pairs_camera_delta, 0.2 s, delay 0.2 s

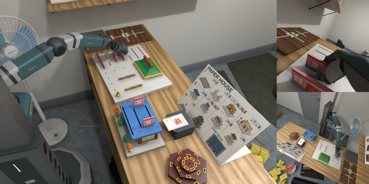R -129 -284 1509, -14 42 90, 91 -31 28, 16, tips 15 31 124, 24 63 126, 7 63 125. Base. Camera 928, 1 -70 -72

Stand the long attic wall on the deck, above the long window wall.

position x=+0 y=-1 z=-1 rotation rx=+0.1 ry=-0.1 rz=+0.0 grip=-10 thumb thumb_x=+0 thumb_y=+5 thumb_z=+0 index index_x=+0 index_y=-6 index_z=-1 middle middle_x=+0 middle_y=-4 middle_z=+0 | base forward=+0 left=+0 turn_left=+0.0
